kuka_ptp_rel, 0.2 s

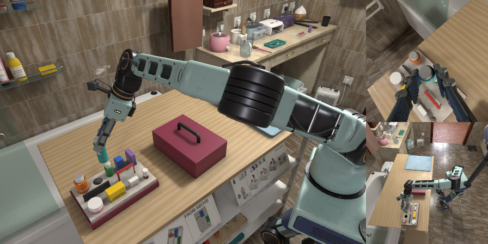R joints -57 59 -74 84 -94 -67 -71, 671 256 201, 37 36 -86, 68 -73 -1, 31. Torso joints 382. Base. Camera 126 610 706, 44 -67 -60, -85 -53 -3

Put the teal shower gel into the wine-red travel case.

PTP_REL {A1 0.76, A2 2.63, A3 2.09, A4 -3.81, A5 0.98, A6 1.65, A7 2.33}
GRIP(22.7)
